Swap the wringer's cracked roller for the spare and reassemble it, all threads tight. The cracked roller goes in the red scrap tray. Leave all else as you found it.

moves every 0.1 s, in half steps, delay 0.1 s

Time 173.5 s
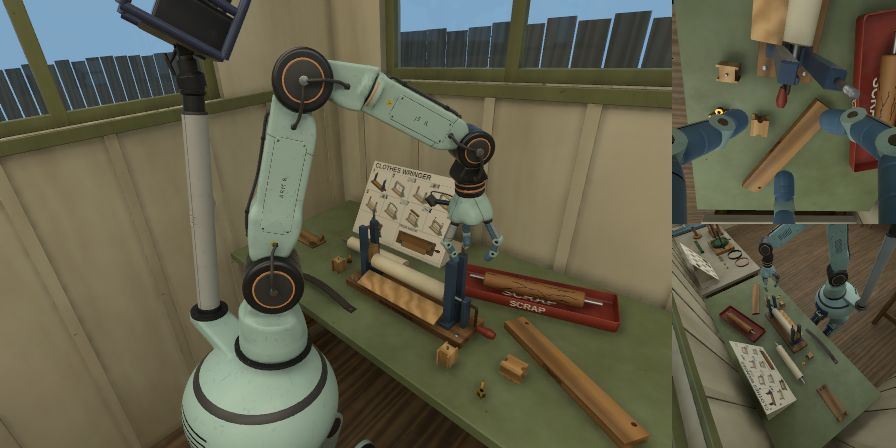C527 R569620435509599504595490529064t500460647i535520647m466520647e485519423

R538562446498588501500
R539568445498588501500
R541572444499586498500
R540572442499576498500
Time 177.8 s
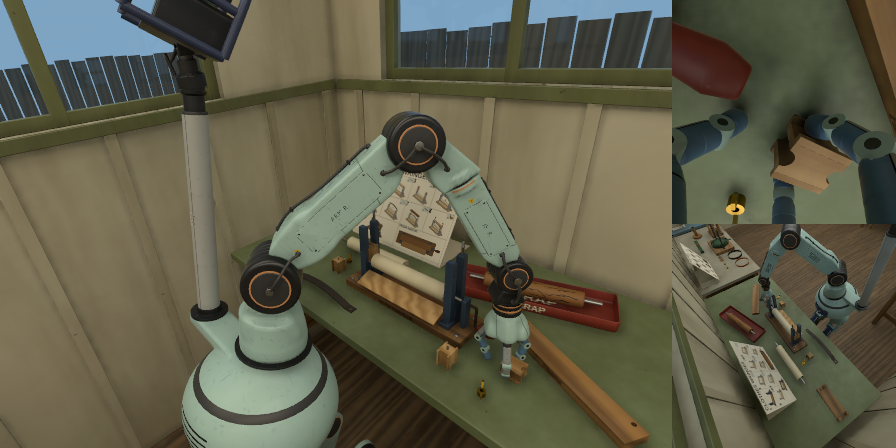C527 R585682412506600493567491426047t500460647i524514650m477513650e531548421

Ri493497498
hold
hold
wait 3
R500496500
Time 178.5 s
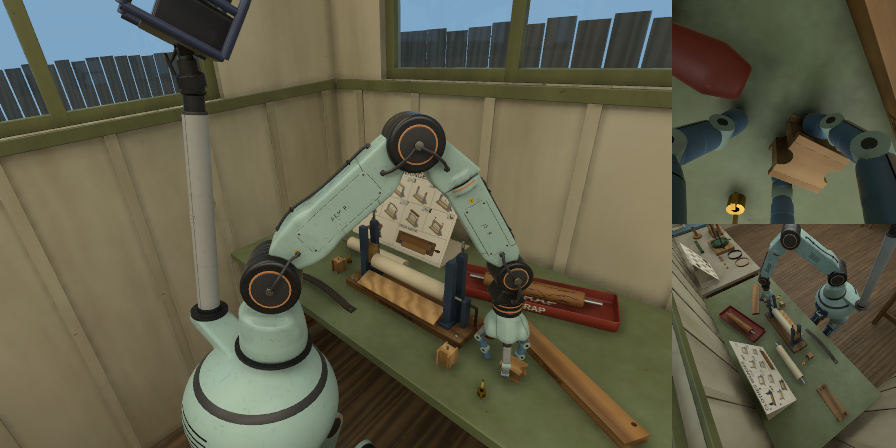C527 R585682412506600493567491426046t500460647i524512650m477511650e531548421

R502490496
R503486490506506505500
R505484487514514510500
R507484483520520515500
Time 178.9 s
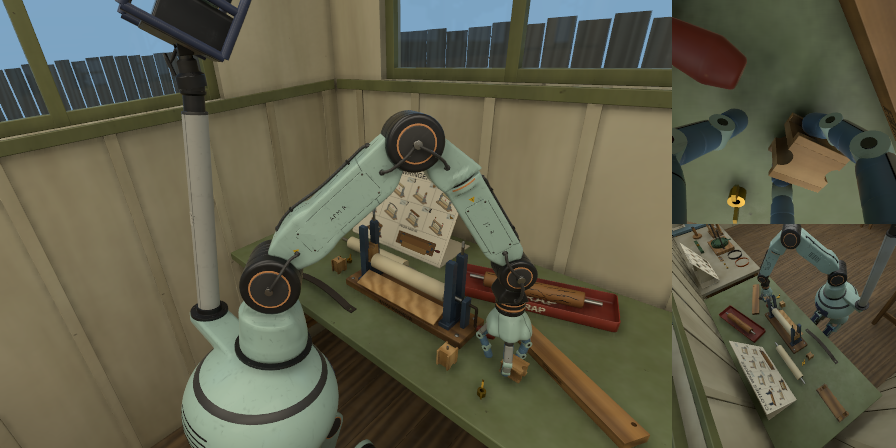C527 R585679410502600498563497423045t500460647i524512650m477511650e531547418

R509482481527524520500
R509480479532528521500
R511480475537530521500
R512482472541532520500
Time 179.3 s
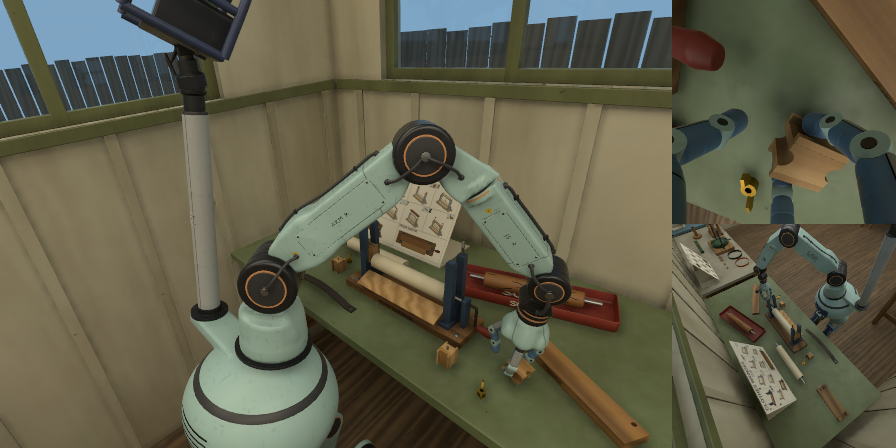C527 R587676407490598517548520415045t500460647i524512650m477511650e534550411

R511486470544534518500
R510490469548536515500
R507492468548536512500
R507494468549536510500
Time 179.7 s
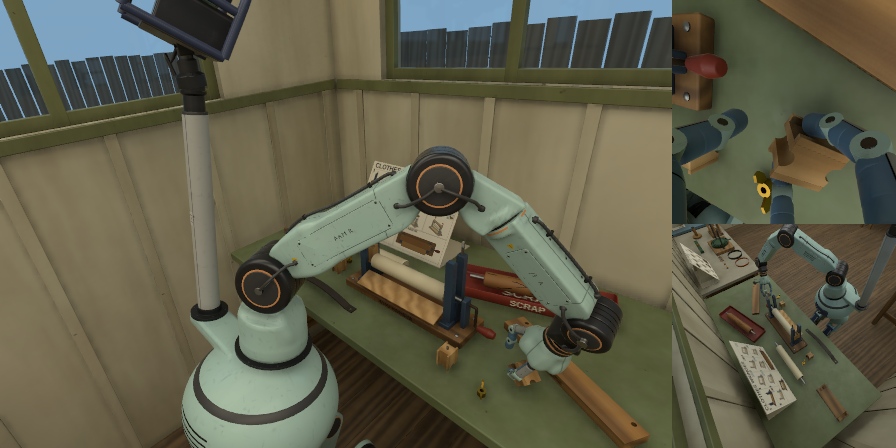C527 R589672401487585552521553418045t500460647i524512650m477511650e538558397

R505498472549536507500
R503502473548536502500
R503504476546534499500
R501508480544532496500
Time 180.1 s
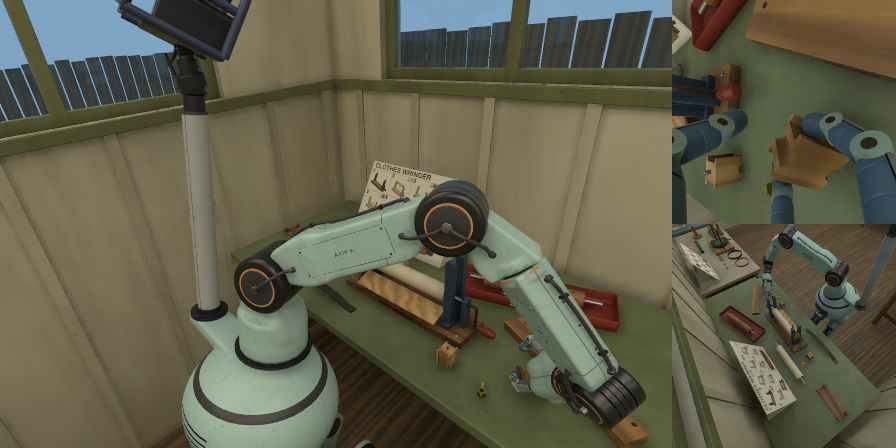C527 R591671396504557582497582443045t500460647i524512650m477511650e540571378

R498510484541530495500
R497512490537526493500
R497514492531524492500
R498514497519516496500
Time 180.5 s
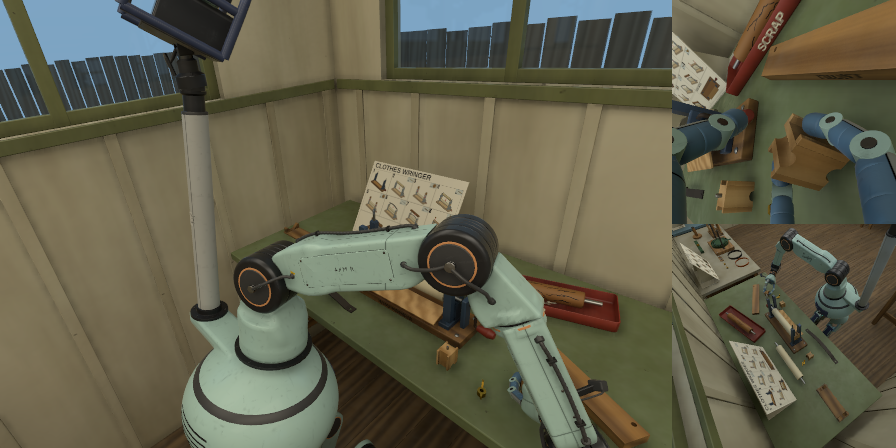C527 R591673393521536591492593465045t500460647i524512650m477511650e540578371

R498512501509506499500
hold
R500502500
hold
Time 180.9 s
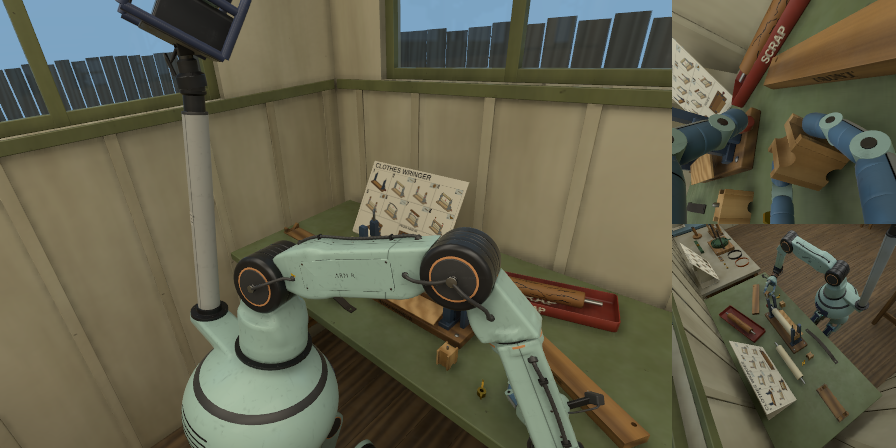C527 R591675393526529592492596472045t500460647i524512650m477511650e540583369

hold
R500504500
R500508500
R500508500
R500506500
